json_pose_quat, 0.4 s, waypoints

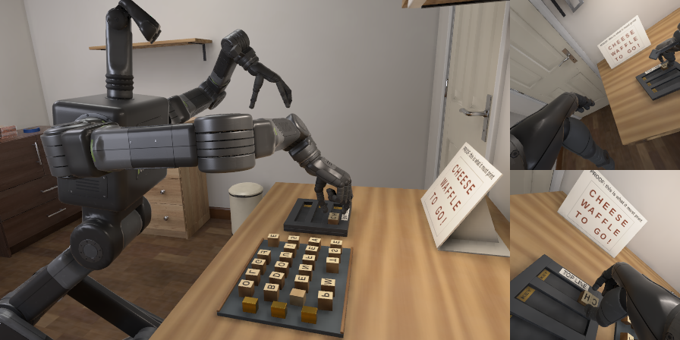R 575 -5 54, 1 0 -100, 98 -18 1, 17, tips 15 25 124, 15 69 125, 7 44 73, -10 41 65, -22 39 59. L 390 320 282, 0 0 -100, -100 0 0, 96, tips 15 12 123, 21 -106 124, 4 -106 125, -13 -107 122, -28 -104 102. Base. Camera 508 -850 406, -14 95 -28, 99 14 -5
{"right": {"position": [0.575, -0.005, 0.054], "rotation": [0.002, 0.767, 0.642, 0.002], "gripper": 0.017, "thumb": [0.015, 0.025, 0.124], "index": [0.015, 0.069, 0.125], "middle": [0.007, 0.044, 0.073], "ring": [-0.010, 0.041, 0.065], "little": [-0.022, 0.039, 0.059]}, "left": {"position": [0.390, 0.320, 0.282], "rotation": [0.001, 0.707, -0.707, 0.000], "gripper": 0.096, "thumb": [0.015, 0.012, 0.123], "index": [0.021, -0.106, 0.124], "middle": [0.004, -0.106, 0.125], "ring": [-0.013, -0.107, 0.122], "little": [-0.028, -0.104, 0.102]}, "base": [0.000, 0.000, 0.000]}

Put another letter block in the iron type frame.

{"right": {"position": [0.571, -0.130, 0.065], "middle": [0.007, 0.044, 0.075], "ring": [-0.010, 0.040, 0.066], "little": [-0.021, 0.039, 0.059]}}
